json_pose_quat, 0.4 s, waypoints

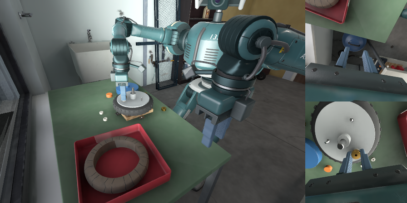R 493 -106 86, -1 -1 -100, 54 84 -1, 22. L 507 319 173, -1 1 -100, -99 10 1, 36. Base. Camera 781 415 412, -57 -64 -52, -76 65 3
{"right": {"position": [0.493, -0.106, 0.086], "rotation": [0.002, -0.279, -0.960, 0.004], "gripper": 0.022}, "left": {"position": [0.507, 0.319, 0.173], "rotation": [0.001, 0.671, -0.742, -0.005], "gripper": 0.036}, "base": [0.000, 0.000, 0.000]}

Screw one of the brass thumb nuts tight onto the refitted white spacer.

{"right": {"rotation": [-0.001, -0.574, -0.819, 0.005], "gripper": 0.016}}
